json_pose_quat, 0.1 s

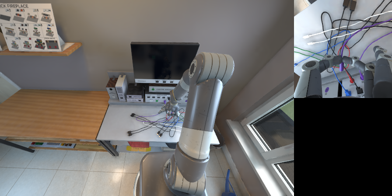R 519 -86 139, 6 -4 -100, 54 84 0, 0, tips 0 -14 158, 30 99 175, 0 7 160, -30 95 176. Base. Camera 19 153 921, 68 -3 -74, -4 -100 0
{"arm": {"position": [0.519, -0.086, 0.139], "rotation": [0.034, 0.282, 0.959, -0.009], "gripper": 0.000, "thumb": [0.000, -0.014, 0.158], "index": [0.030, 0.099, 0.175], "middle": [0.000, 0.007, 0.160], "ring": [-0.030, 0.095, 0.176]}, "base": [0.000, 0.000, 0.000]}

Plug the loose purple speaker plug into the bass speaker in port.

{"arm": {"position": [0.521, -0.138, 0.143], "rotation": [0.032, 0.269, 0.963, -0.010], "thumb": [0.000, -0.001, 0.150], "middle": [0.000, -0.013, 0.147]}}
